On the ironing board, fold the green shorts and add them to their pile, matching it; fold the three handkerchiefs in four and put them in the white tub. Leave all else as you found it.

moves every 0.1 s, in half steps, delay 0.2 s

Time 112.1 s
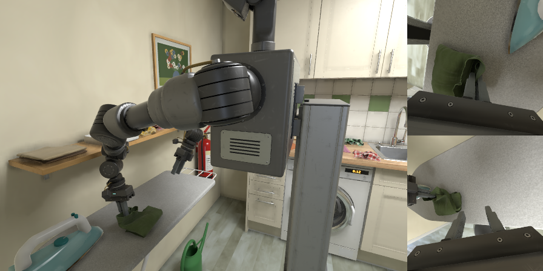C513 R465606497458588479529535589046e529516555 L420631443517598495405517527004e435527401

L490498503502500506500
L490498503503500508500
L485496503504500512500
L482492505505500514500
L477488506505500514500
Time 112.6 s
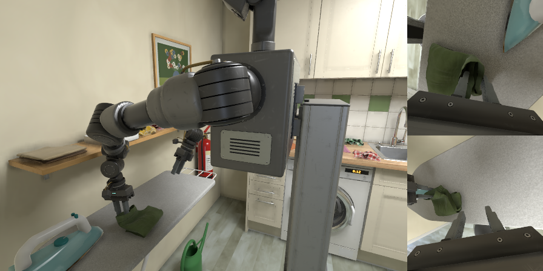C513 R465606497458588479529535589046e529516555 L417630444510600497404510527028e433525399

L477484506503500515500
L480478507503500515500
L486472505505500514506
L500462503505502514500
L509452499504504512512
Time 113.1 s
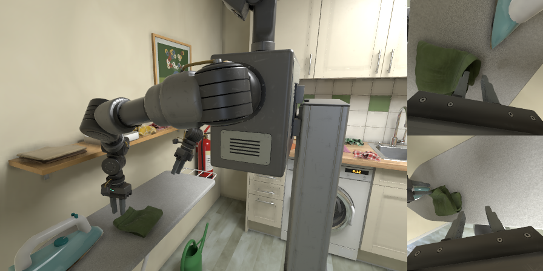C513 R465606497458588479529535589046e529516555 L412626445496600501404496527028e430521396

L519446499503504508500
L523452498502504506505
L530468498
L537484496499502498505e498482501
L543492494498504497500e500486500
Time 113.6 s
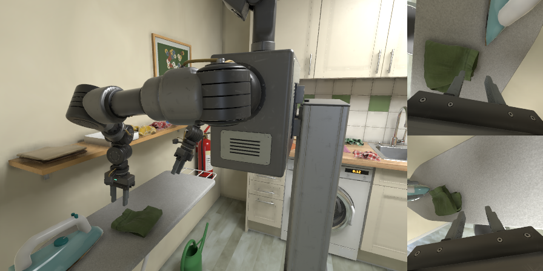C513 R465606497458588479529535589046e529516555 L416614445487599504406486530045e426511391

L550494491498504497505e500490500
L561494489499504496500
L567494487499504496505
L573496485
L574498487498502497500
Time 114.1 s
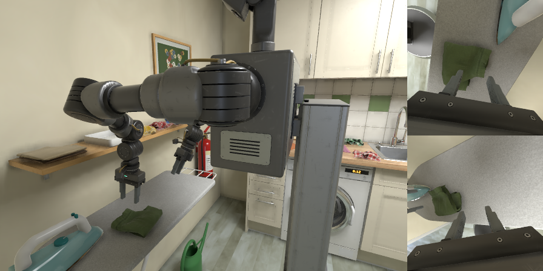C513 R465606497458588479529535589046e529516555 L429612443490599504406489533060e426509391

L547500491498502497500
hold
L502500499
hold
L502504499
